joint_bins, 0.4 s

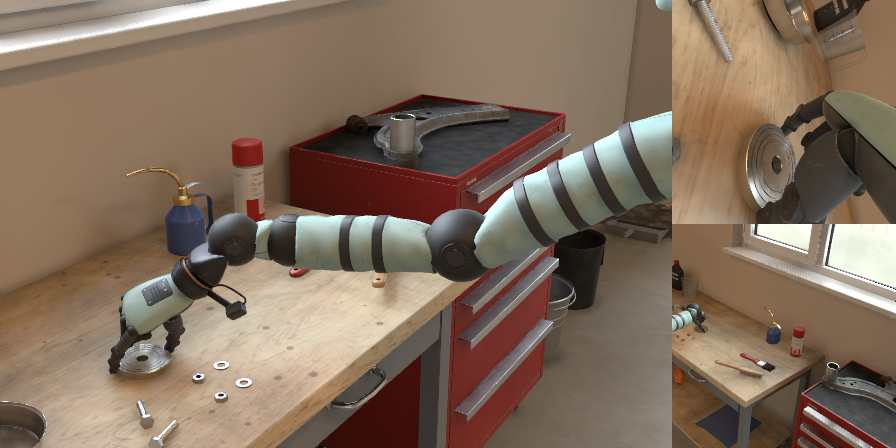R joints -31 50 44 -23 -46 -34, 624 458 18, 44 -2 -90, 17 98 7, 51, tips 12 3 124, 25 94 126, 5 44 64, -12 41 57, -28 39 52. Torso joints 287. Base. Camera -423 1016 677, 69 -63 -37, -68 -74 -1

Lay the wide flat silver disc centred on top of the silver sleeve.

129 132 165 126 89 150 95 128 128 128 128 128 128 128 129 128 128 129 127 128 129 127 128 128 128 128
